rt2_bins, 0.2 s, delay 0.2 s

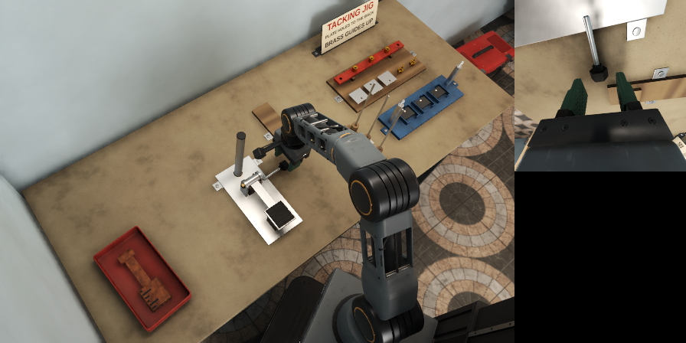R 427 -303 48, 1 1 -100, 91 -42 0, 48. Base. Camera 295 304 1088, 16 -45 -88, -88 -47 8

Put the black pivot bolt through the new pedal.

0 128 129 119 128 128 128 143 128 128 128
